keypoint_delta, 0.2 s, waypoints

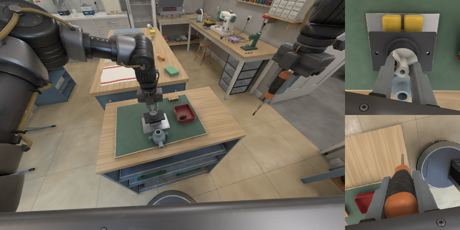R 354 239 326, 2 100 0, 27 0 -96, 29. L -101 435 405, 0 100 0, 100 0 6, 22. Base. Head -2 50. Camera 568, 0 76 65, 100 0 0

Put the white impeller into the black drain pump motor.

R498500500510499472495500528 L500504500496500500504500500 B500500500
